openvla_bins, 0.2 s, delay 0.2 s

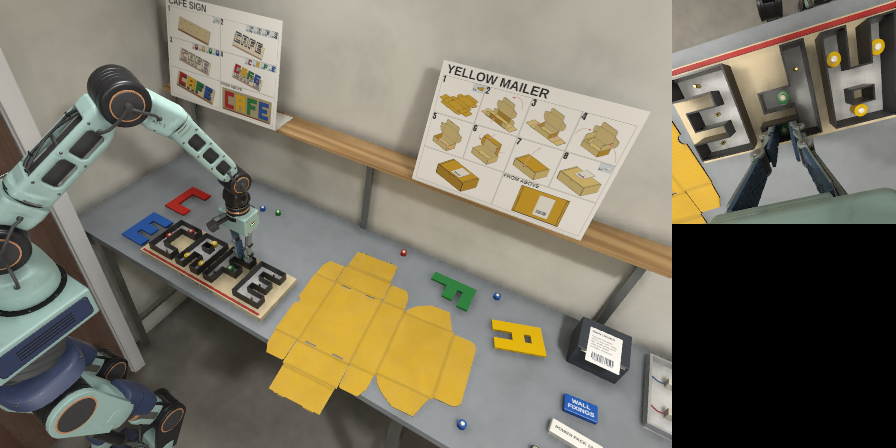R -275 96 1278, -5 75 66, -85 -38 36, 19. Base. Camera 1760, 5 -75 -66

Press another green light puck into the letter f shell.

128 125 125 128 129 128 53 128 128 128
